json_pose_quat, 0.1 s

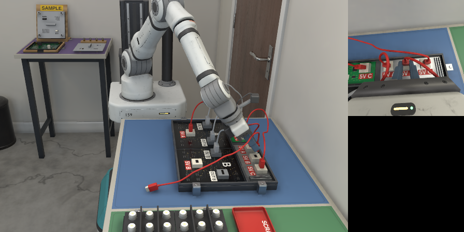R 634 354 896, 4 61 -79, 100 -6 1, 17. Base. Camera 1543 -25 1460, -89 12 -44, 12 99 2
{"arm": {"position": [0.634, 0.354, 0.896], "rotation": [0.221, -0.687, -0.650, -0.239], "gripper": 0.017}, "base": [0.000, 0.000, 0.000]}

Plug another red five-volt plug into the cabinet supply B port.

{"arm": {"position": [0.635, 0.355, 0.892], "rotation": [0.220, -0.689, -0.650, -0.233], "gripper": 0.000}}
